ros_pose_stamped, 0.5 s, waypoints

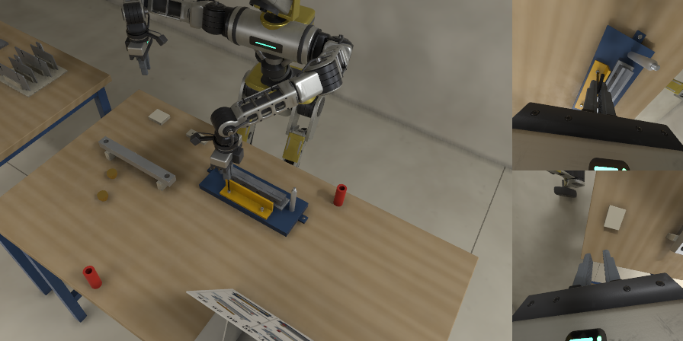R 299 -361 172, 0 0 -100, 94 34 0, 20. L 545 85 118, 0 0 -100, -100 -7 0, 4. Base. Camera 1251 502 1119, -58 -27 -77, -43 90 1
right_pose: {position: {x: 0.2989, y: -0.3607, z: 0.1715}, orientation: {x: 0.576, y: 0.818, z: 0.000, w: 0.000}}
right_gripper: {position: 0.0204}
left_pose: {position: {x: 0.5451, y: 0.0852, z: 0.1176}, orientation: {x: -0.731, y: 0.682, z: 0.000, w: 0.001}}
left_gripper: {position: 0.0045}
base: {forward: 0.0000, left: 0.0000, turn_left: 0.000}

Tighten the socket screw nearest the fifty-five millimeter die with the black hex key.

right_pose: {position: {x: 0.2991, y: -0.3606, z: 0.1715}, orientation: {x: 0.576, y: 0.818, z: 0.000, w: 0.000}}
left_pose: {position: {x: 0.5451, y: 0.0851, z: 0.1105}, orientation: {x: -0.731, y: 0.682, z: 0.001, w: 0.001}}
left_gripper: {position: 0.0003}
base: {forward: 0.0002, left: 0.0001, turn_left: 0.000}
